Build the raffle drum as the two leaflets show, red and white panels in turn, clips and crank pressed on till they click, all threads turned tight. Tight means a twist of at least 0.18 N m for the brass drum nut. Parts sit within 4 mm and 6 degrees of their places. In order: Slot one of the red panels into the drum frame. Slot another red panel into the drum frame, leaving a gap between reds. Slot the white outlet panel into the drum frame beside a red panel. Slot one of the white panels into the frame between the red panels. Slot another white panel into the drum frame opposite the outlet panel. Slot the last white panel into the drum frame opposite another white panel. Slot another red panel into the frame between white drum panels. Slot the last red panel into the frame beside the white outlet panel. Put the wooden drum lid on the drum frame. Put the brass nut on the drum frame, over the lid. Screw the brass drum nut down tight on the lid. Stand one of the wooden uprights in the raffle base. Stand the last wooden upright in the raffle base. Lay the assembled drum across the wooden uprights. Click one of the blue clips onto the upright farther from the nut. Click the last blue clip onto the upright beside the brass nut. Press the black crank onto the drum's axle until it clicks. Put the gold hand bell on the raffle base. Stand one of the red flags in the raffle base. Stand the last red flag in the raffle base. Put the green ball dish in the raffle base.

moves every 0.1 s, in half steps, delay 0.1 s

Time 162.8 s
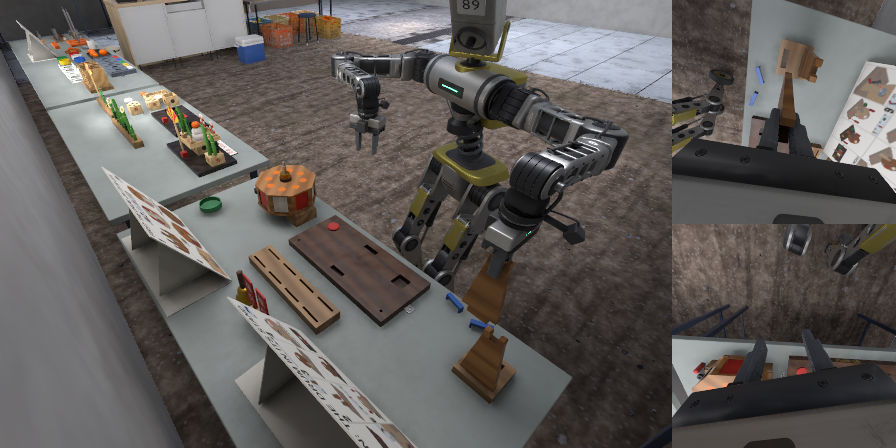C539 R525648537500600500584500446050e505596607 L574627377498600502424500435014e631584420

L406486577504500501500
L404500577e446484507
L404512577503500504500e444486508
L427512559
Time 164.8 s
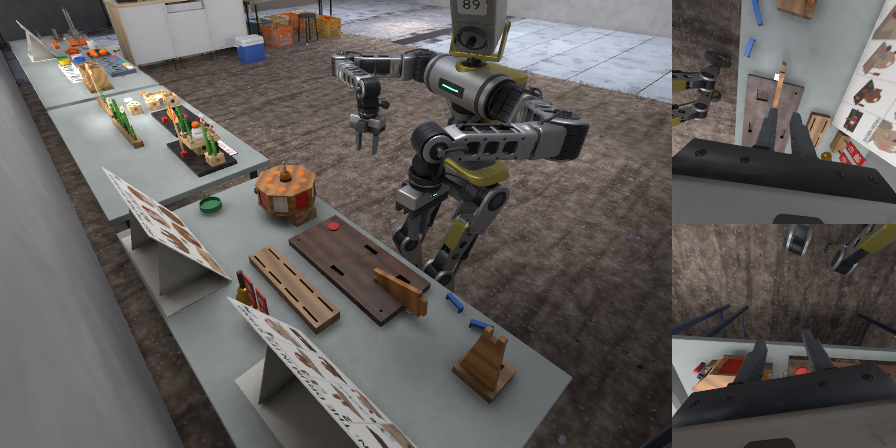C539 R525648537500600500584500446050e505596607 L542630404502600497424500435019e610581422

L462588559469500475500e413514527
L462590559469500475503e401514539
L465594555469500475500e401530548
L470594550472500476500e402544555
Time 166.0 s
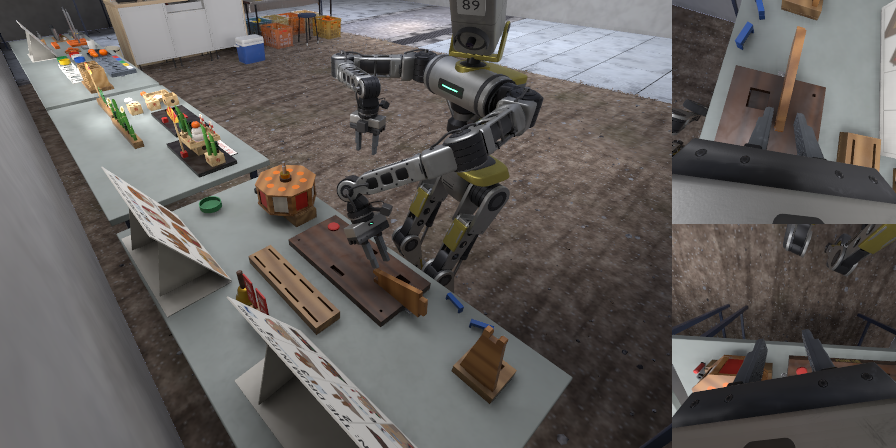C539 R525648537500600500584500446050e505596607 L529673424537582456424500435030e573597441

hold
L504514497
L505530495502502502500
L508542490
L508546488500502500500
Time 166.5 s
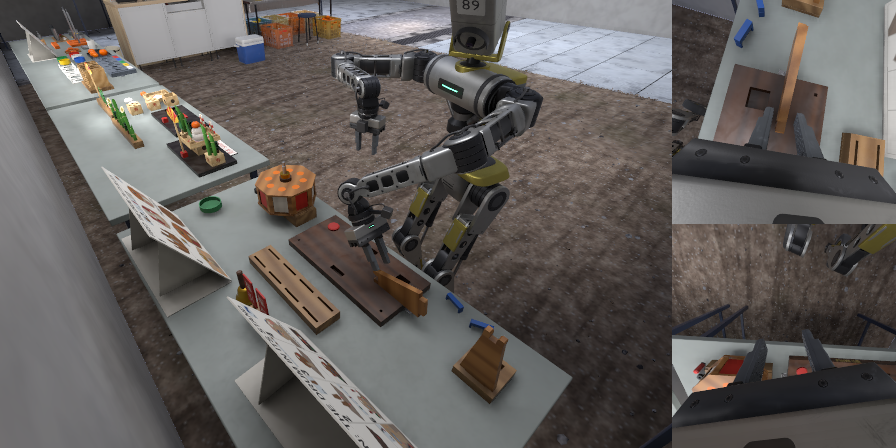C539 R525648537500600500584500446050e505596607 L529676424537582457424500436030e574599440

L508542490
L507534493
L503520493
L502510498
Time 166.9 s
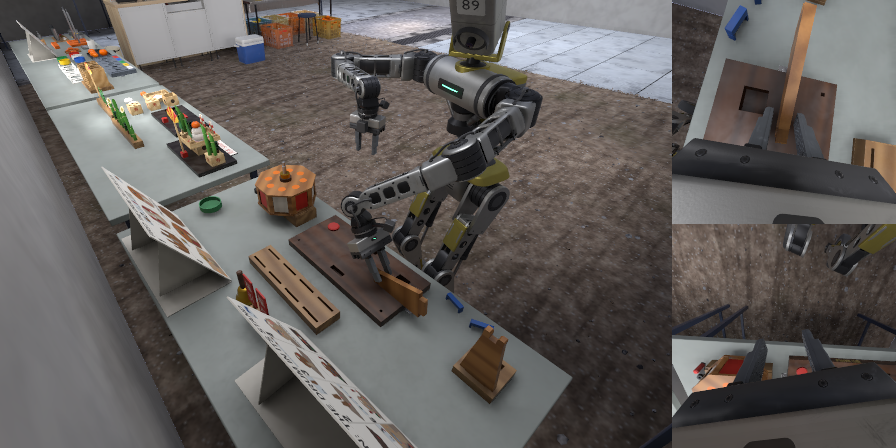C539 R525648537500600500584500446050e505596607 L531684422536582456423500436030e574604441

L500504500
hold
hold
L500500500500500500470
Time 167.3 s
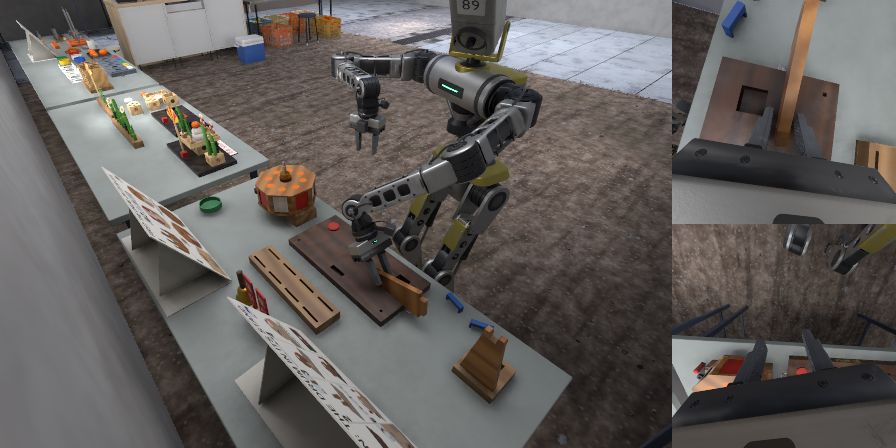C539 R525648537500600500584500446050e505596607 L531686421536582456423500436030e574605441

hold
hold
hold
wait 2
L500480500502500502500e503480493
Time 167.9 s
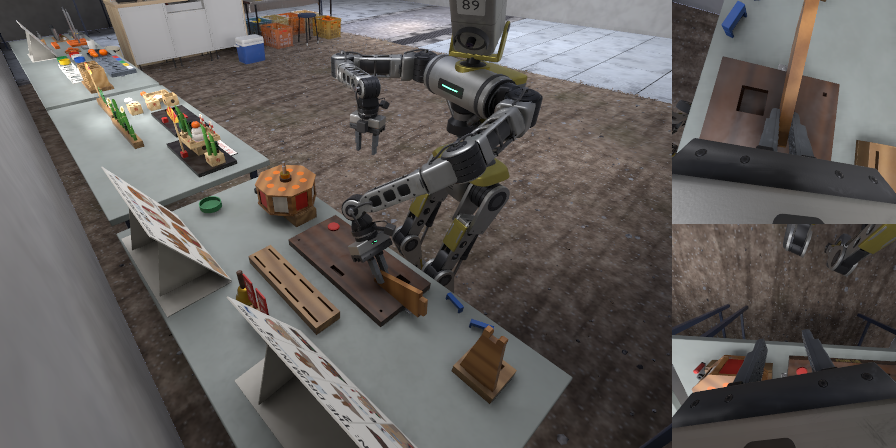C539 R525648537500600500584500446050e505596607 L531686421536582456423500436014e574605441

L498460502505500505500
L494446503515500514500
L489444508528500522500
L482444511540500530500
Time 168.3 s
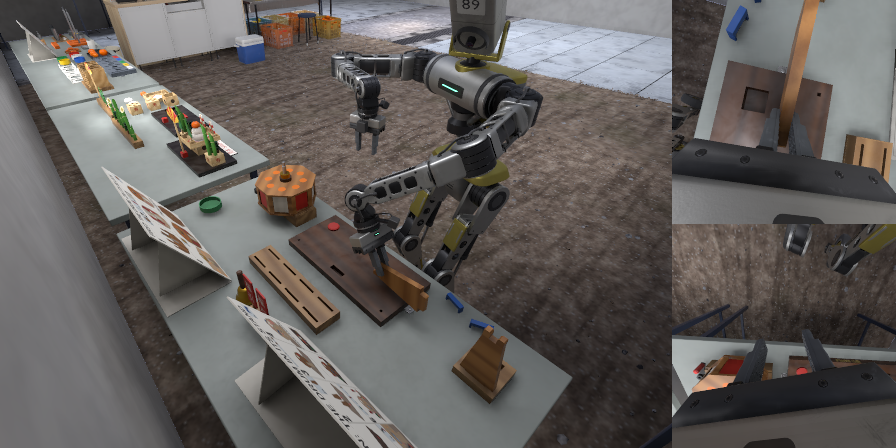C539 R525648537500600500584500446050e505596607 L530677422530588463423499436014e577599437

L476448516547500537500
L469448520550500542500
L463448521552500542500e559496467
L457450522552500542500e547502476
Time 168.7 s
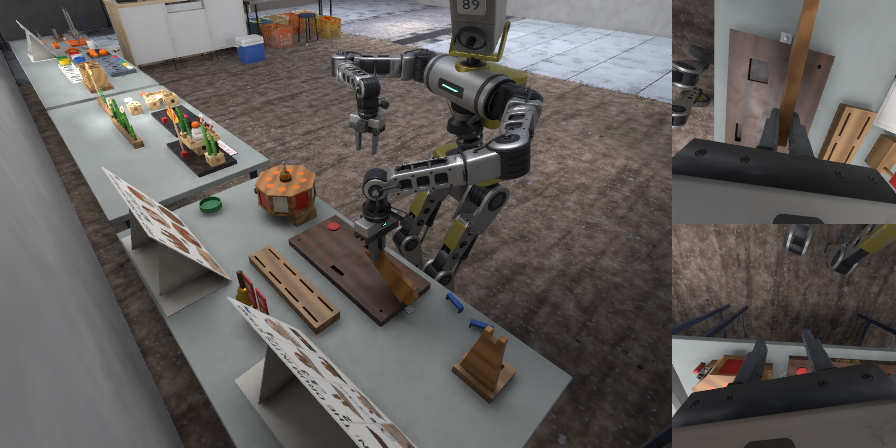C539 R525648537500600500584500446050e505596607 L525666426502600496423499436014e592594427

L453450522552500542500e534510484
L451450523552500542500
L449452523552500542500
L447456523552500542500
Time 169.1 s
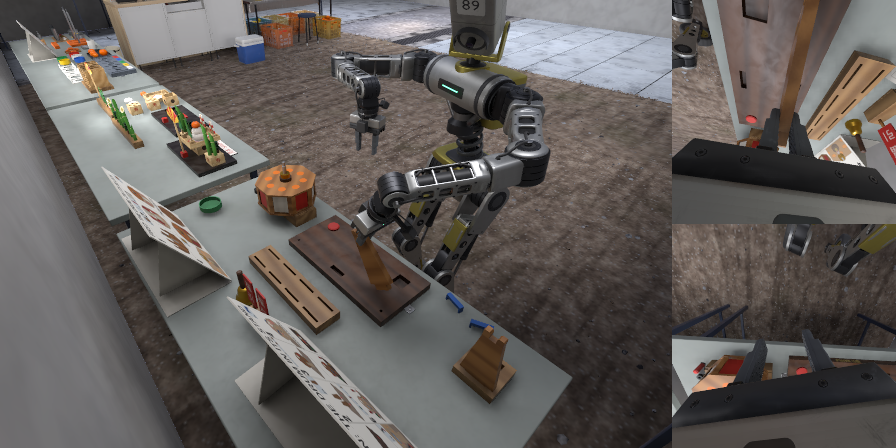C539 R525648537500600500584500446050e505596607 L514655430471590534423500436014e600596424

L445460524552500542500
L449474523550500540500
L454490518547500537500
L468510514537500528500
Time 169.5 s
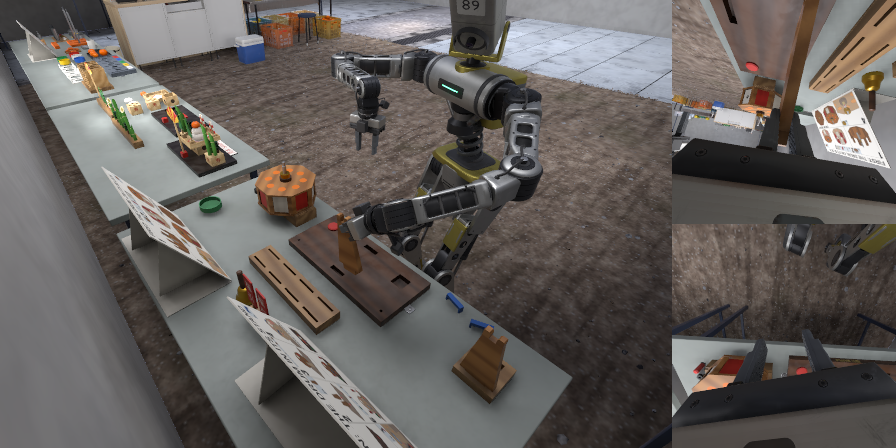C539 R525648537500600500584500446050e505596607 L503648435448559562423500436014e600606425

L481524509524498520500
L493524505512498510500
L498518502505500503500e492522512
L500508500
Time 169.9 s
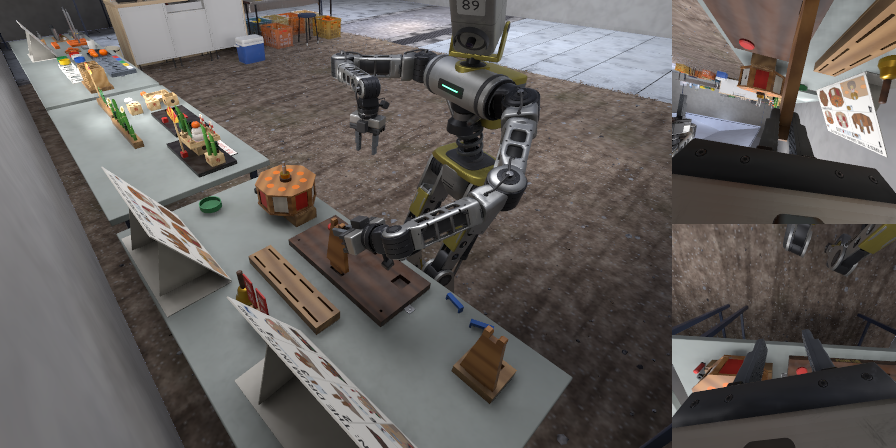C539 R525648537500600500584500446050e505596607 L499652436441541570424500435014e596616429

hold
hold
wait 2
L502500500
L503502495
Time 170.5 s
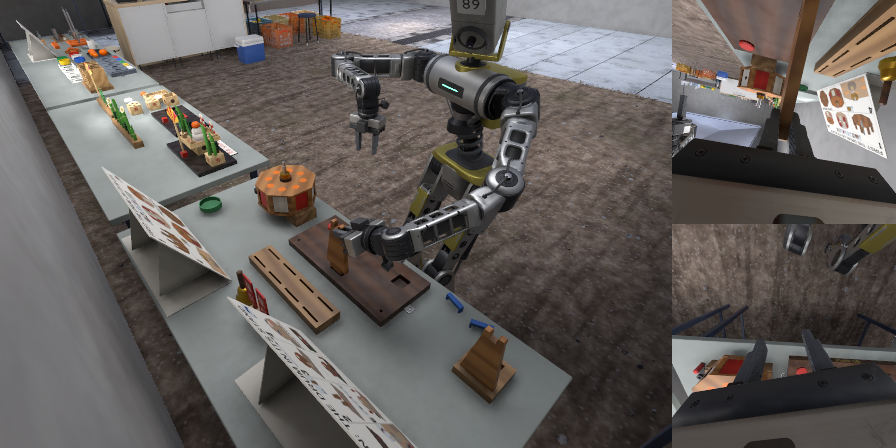C539 R525648537500600500584500446050e505596607 L499653436441541570423500436014e595617430

L505504493502500502500
L507504493
L507506493502500502500
L505506493502500502500
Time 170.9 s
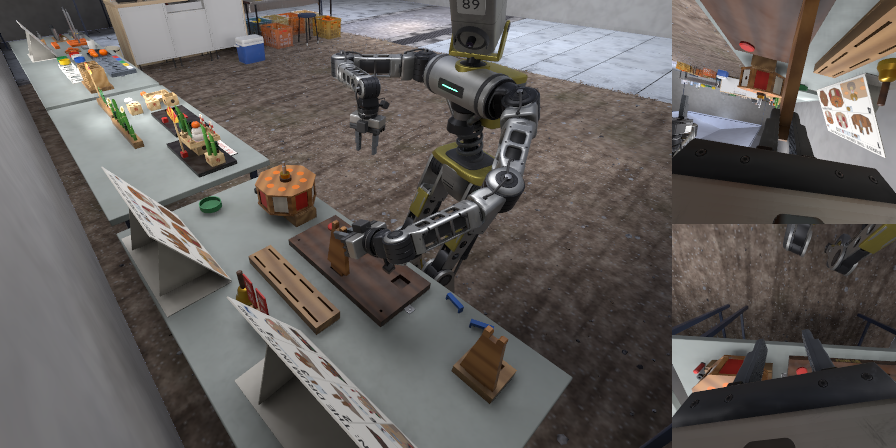C539 R525648537500600500584500446050e505596607 L500654435441540570423500436014e595618430

L502510498e495514507
L502512498
L504512497
L498500500
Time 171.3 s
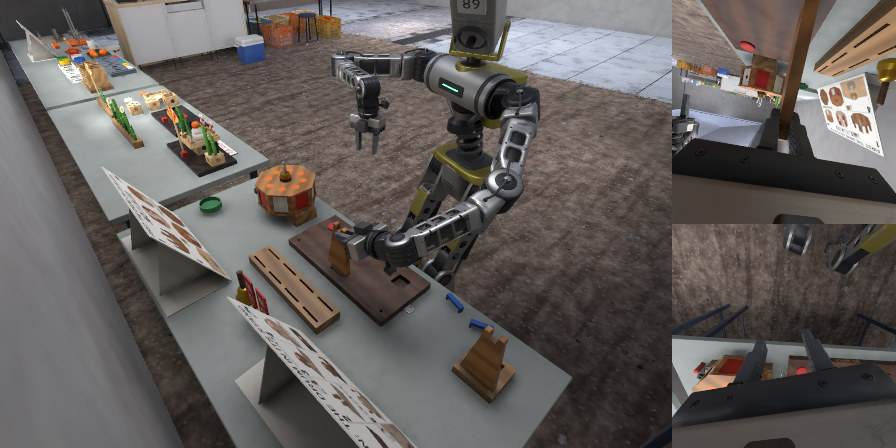C539 R525648537500600500584500446050e505596607 L501654434441538571423500436014e595619431

hold
hold
hold
hold
hold
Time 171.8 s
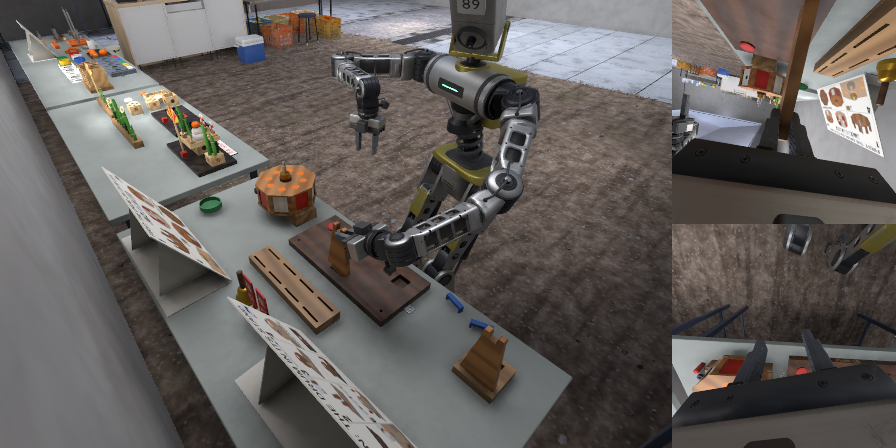C539 R525648537500600500584500446050e505596607 L501654434441539571423500436014e595619431

L502496500
L502490500
hold
hold
hold
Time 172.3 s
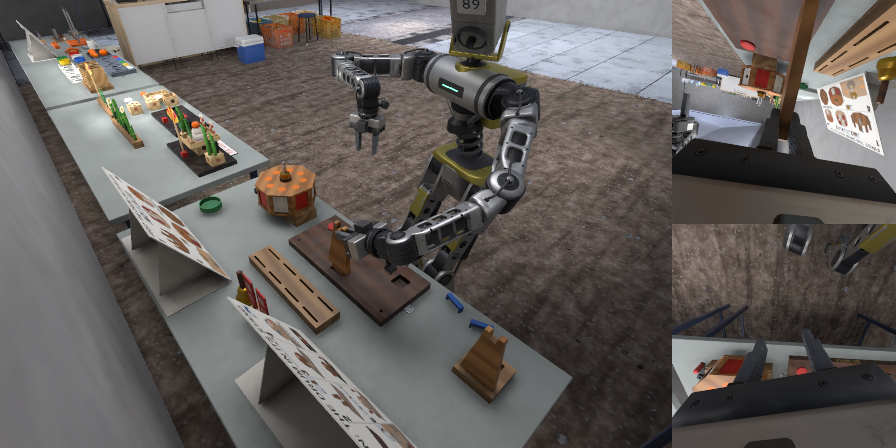C539 R525648537500600500584500446050e505596607 L501653434441539571423500436014e596619430

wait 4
L500502500
L500506500
L498510502502500502500
L498510502
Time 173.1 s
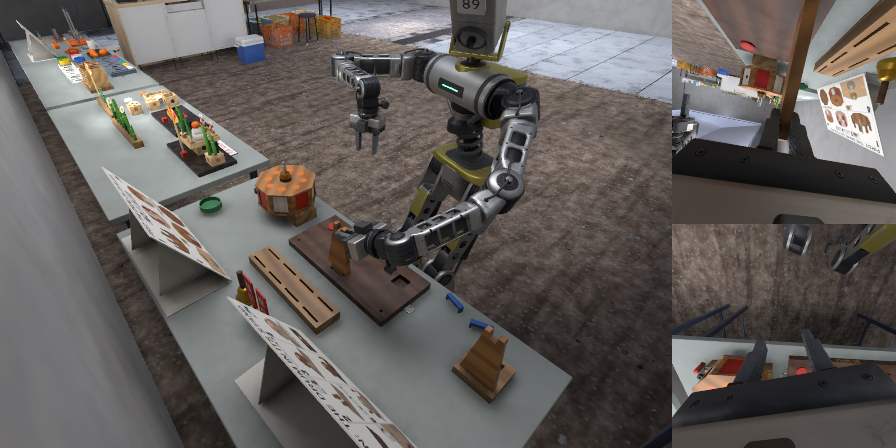C539 R525648537500600500584500446050e505596607 L501654434441539571423500436014e596619430

L500510500500500500500
L501512496
L503512495
L498502500500500500500
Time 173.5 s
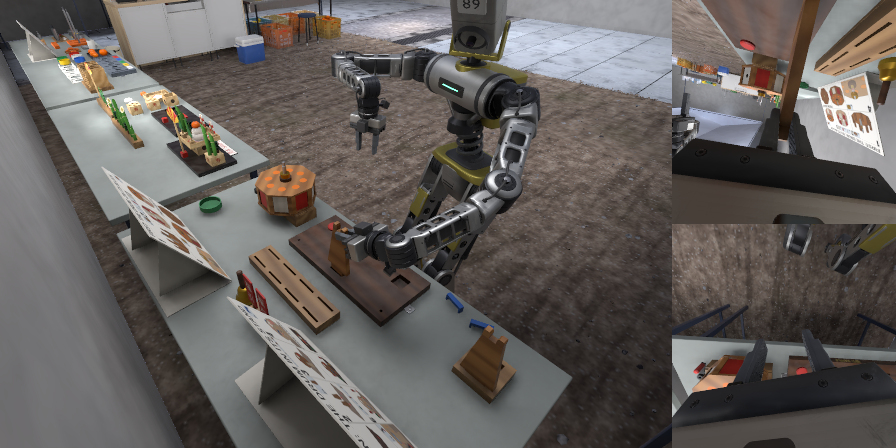C539 R525648537500600500584500446050e505596607 L501654434441537571423501436014e595620431

L498502500
hold
hold
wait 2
L500496500498500500500
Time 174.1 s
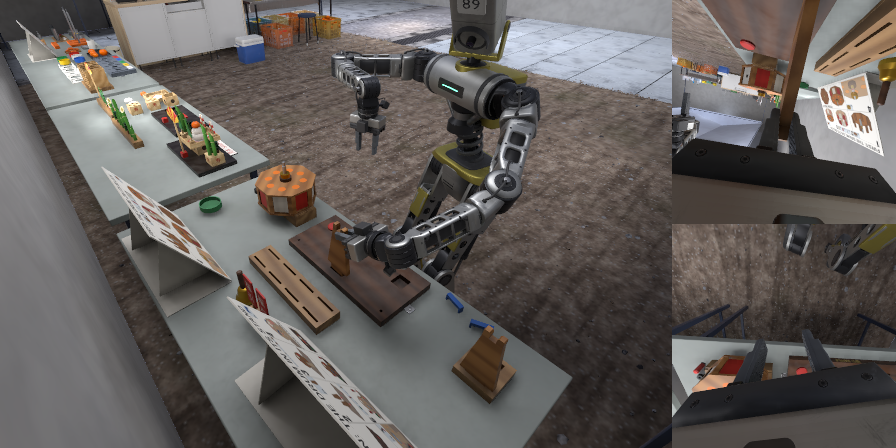C539 R525648537500600500584500446050e505596607 L501654434441537571423501436014e595620431

L500490502498500498500
hold
hold
hold
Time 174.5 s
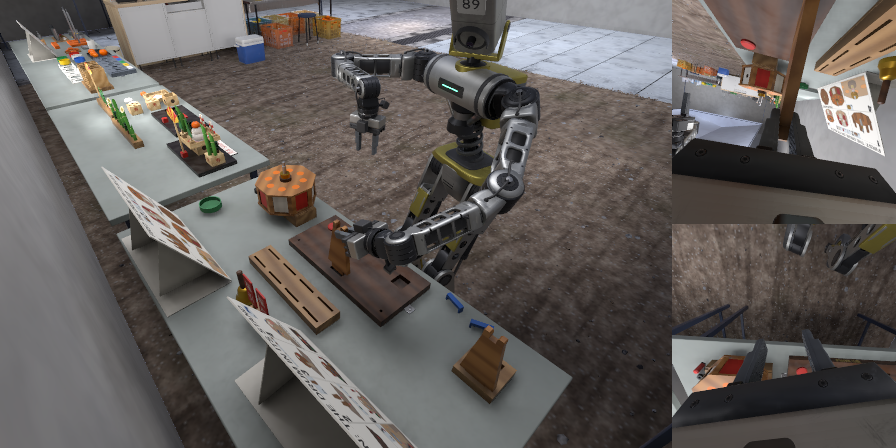C539 R525648537500600500584500446050e505596607 L501653435441539571423501436014e596619430

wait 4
L500502500
L500506500
L500510500
L500510500
L502510498
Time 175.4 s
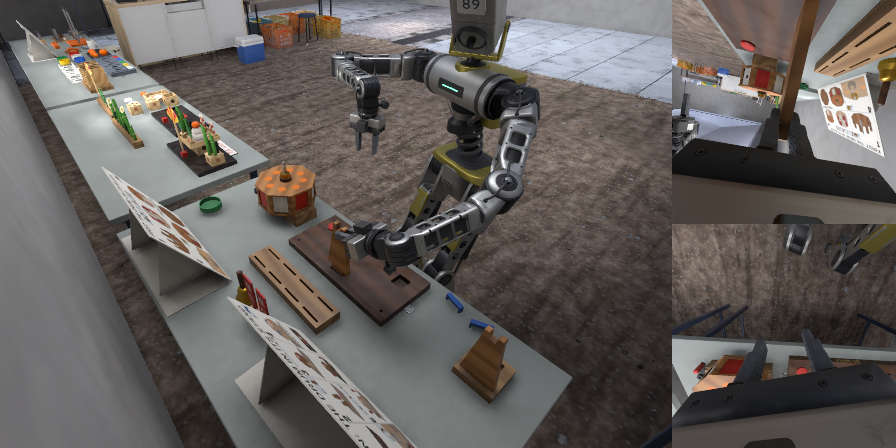C539 R525648537500600500584500446050e505596607 L501654435441538571423501436014e595620431

hold
L501512496498498498500
L500500500500500500500
hold
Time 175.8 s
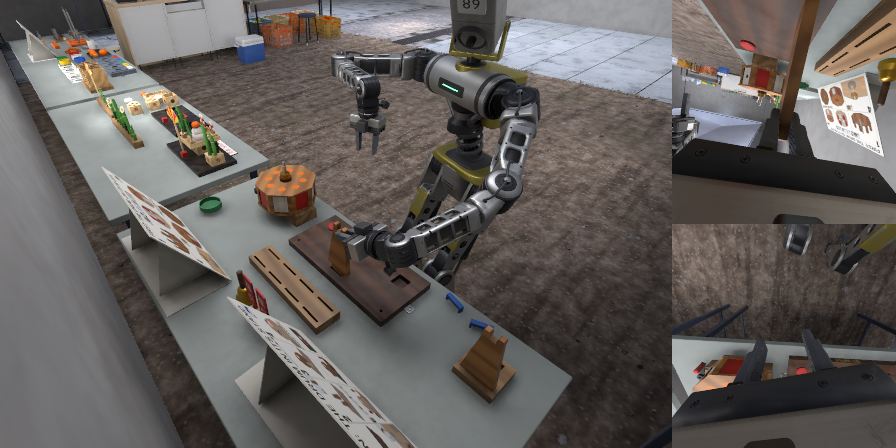C539 R525648537500600500584500446050e505596607 L501654435441538571423501436014e595620431

hold
hold
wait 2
L498494500
L498490500498500498500
